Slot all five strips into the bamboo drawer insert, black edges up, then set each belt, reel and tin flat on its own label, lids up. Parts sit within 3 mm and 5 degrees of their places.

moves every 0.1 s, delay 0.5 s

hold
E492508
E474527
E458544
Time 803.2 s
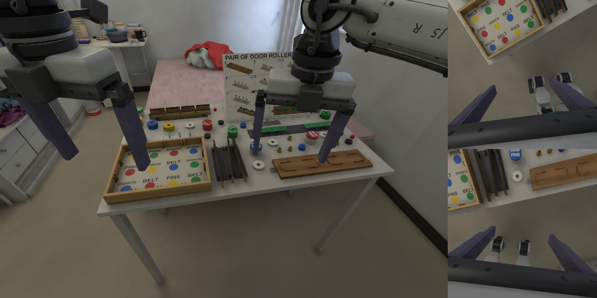C541 R535575330500600500598500481128e590520281 L450561312500600500598500482128e388492269 E511541

E457545
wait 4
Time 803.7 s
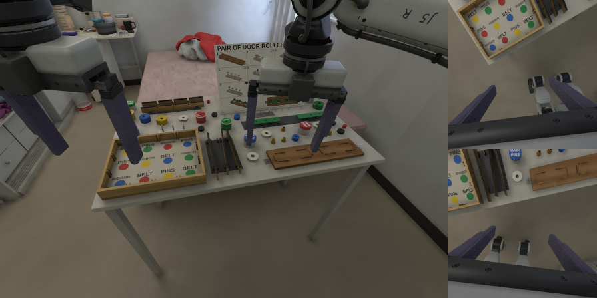C544 R529574333500600500599500487128e587518287 L445560310500600500599500487128e386491263 E507544

hold
hold
hold
B502500497
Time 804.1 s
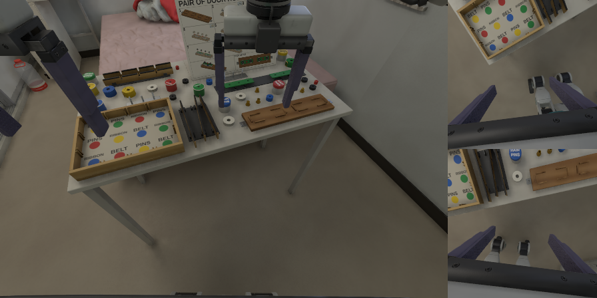C552 R516571337500600500600500499128e580516299 L436557304500600500600500500128e382489251 E500552

B512500487
B526499471
L501501503 B540498455
R502502503 B551498444
R502501501 B556497437
L501500501 B557497436
B552497441
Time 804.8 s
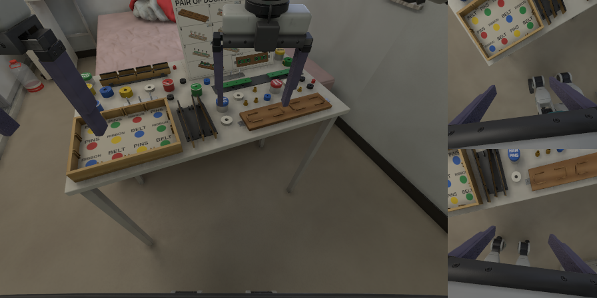C552 R516571337500600500600500500128e580516300 L436557304500600501600500500128e383489251 E500552

B544498451
L499500498 B532498464
B517499480
R499499498 B507500494
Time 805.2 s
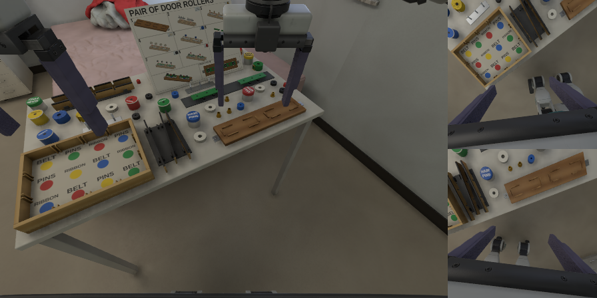C552 R516571337500600500600500500128e580516299 L436557304500600500600500500128e383488250 E500552

R498498498 L499499497 B511500501
B525500502
B540500501
B551500500
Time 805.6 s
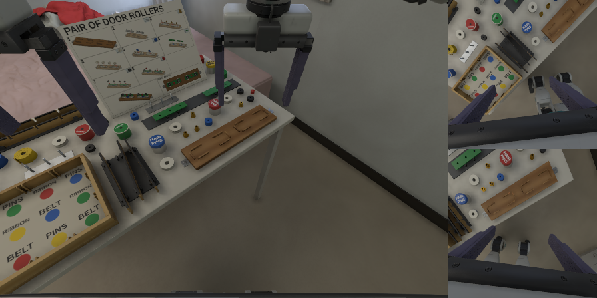C552 R516571337499600500600501500128e580516298 L436557304500600500600500500128e383488250 E500552

B558500500
B561500500
B559500500
B554500500
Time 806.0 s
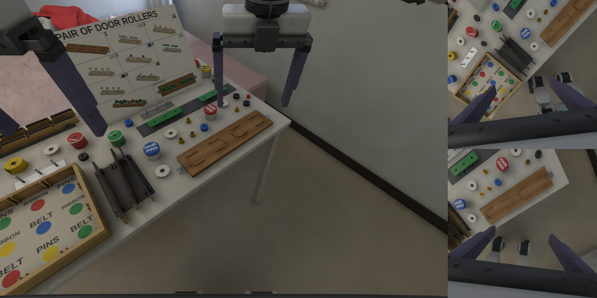C552 R515571337500600501600500500128e580516300 L436557304500600501600500500128e383489251 E500552

B546500500
B536500500
B523500500
R500499498
